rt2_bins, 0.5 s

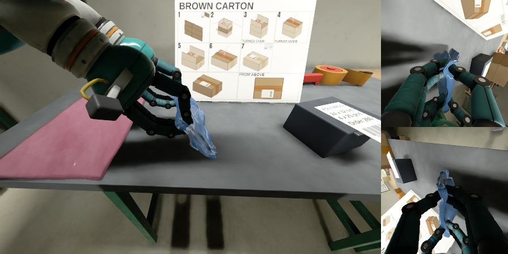R 387 -17 81, 4 -66 -75, -4 75 -66, 0, tips 0 -12 145, 12 5 146, -12 5 146. L 484 -8 76, 4 -65 -76, 4 -75 66, 0, tips 0 15 144, 12 1 145, -12 2 145. Base. Head -7 40. Camera 192 -10 235, 76 -9 -65, -12 -99 0

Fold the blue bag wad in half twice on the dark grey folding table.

0 126 156 109 171 131 128 255 128 128 128 128 128 128 128 128 128 126 157 110 172 130 129 255 128 128 128 128 128 128 128 128 128 128 128 128 128 128
